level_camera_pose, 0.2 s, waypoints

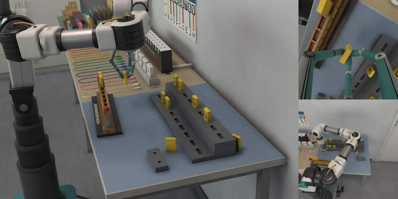R -135 651 1668, -3 100 -1, 98 3 20, 6, tips 0 -16 199, 5 4 198, -4 4 198. Base. Camera 813, -3 42 91, 100 6 0
R466663667497600499598503520006t500500500i500500500m500500500 B500500500

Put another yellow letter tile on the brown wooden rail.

R447662668495600499598505518000t500513496i492491496m508489495
